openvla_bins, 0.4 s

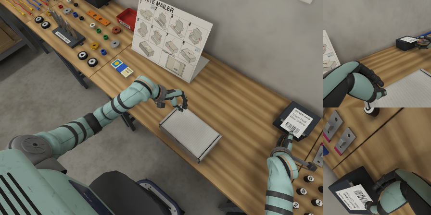R 497 109 751, 55 -76 35, 9 47 88, 27, tips 13 19 104, 18 59 106, 4 58 105. L 86 3 773, 43 72 54, -72 64 -28, 4, tips 13 -31 104, 17 -48 106, 3 -48 105. Base. Camera 1678, -8 -47 -88

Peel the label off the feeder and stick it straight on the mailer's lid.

138 118 133 128 128 128 85 128 128 128 128 128 128 128 128 128 128 128 128 128 128 128 14 128 128 128 128 128 128 128 128 128 128 128 128
